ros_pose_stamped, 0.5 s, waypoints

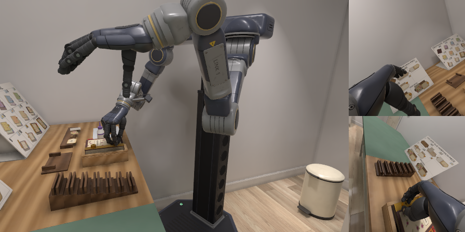R 428 -85 79, 10 4 -99, 93 35 11, 8, tips 14 35 124, 24 57 125, 6 60 125, -10 43 56, -22 41 51. L 599 178 338, 20 -45 -87, -73 52 -44, 96, tips 15 12 123, 21 -106 124, 4 -106 125, -13 -107 122, -28 -104 102. Base. Camera 781 568 371, -69 -67 -25, -70 71 2
right_pose: {position: {x: 0.4284, y: -0.0847, z: 0.0789}, orientation: {x: 0.570, y: 0.820, z: 0.046, w: 0.028}}
right_gripper: {position: 0.0080}
right_thumb: {thumb_x: 0.0136, thumb_y: 0.0352, thumb_z: 0.1238}
right_index: {index_x: 0.0243, index_y: 0.0567, index_z: 0.1252}
right_middle: {middle_x: 0.0059, middle_y: 0.0596, middle_z: 0.1247}
right_ring: {ring_x: -0.0097, ring_y: 0.0426, ring_z: 0.0559}
right_little: {little_x: -0.0218, little_y: 0.0414, little_z: 0.0510}
left_pose: {position: {x: 0.5989, y: 0.1777, z: 0.3378}, orientation: {x: 0.420, y: -0.871, z: 0.256, w: 0.007}}
left_gripper: {position: 0.0960}
left_thumb: {thumb_x: 0.0150, thumb_y: 0.0120, thumb_z: 0.1231}
left_index: {index_x: 0.0211, index_y: -0.1056, index_z: 0.1242}
left_middle: {middle_x: 0.0040, middle_y: -0.1062, middle_z: 0.1253}
left_ring: {ring_x: -0.0126, ring_y: -0.1069, ring_z: 0.1215}
left_little: {little_x: -0.0281, little_y: -0.1044, little_z: 0.1022}
base: {forward: 0.0000, left: 0.0000, turn_left: 0.000}

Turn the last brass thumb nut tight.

right_pose: {position: {x: 0.4284, y: -0.0849, z: 0.0786}, orientation: {x: 0.623, y: 0.780, z: 0.043, w: 0.033}}
right_gripper: {position: 0.0051}
right_thumb: {thumb_x: 0.0119, thumb_y: 0.0342, thumb_z: 0.1237}
right_index: {index_x: 0.0245, index_y: 0.0571, index_z: 0.1252}
right_middle: {middle_x: 0.0070, middle_y: 0.0611, middle_z: 0.1247}
right_ring: {ring_x: -0.0099, ring_y: 0.0420, ring_z: 0.0562}
right_little: {little_x: -0.0215, little_y: 0.0414, little_z: 0.0510}
left_pose: {position: {x: 0.5990, y: 0.1777, z: 0.3378}, orientation: {x: 0.420, y: -0.871, z: 0.256, w: 0.007}}
base: {forward: 0.0000, left: -0.0001, turn_left: 0.000}
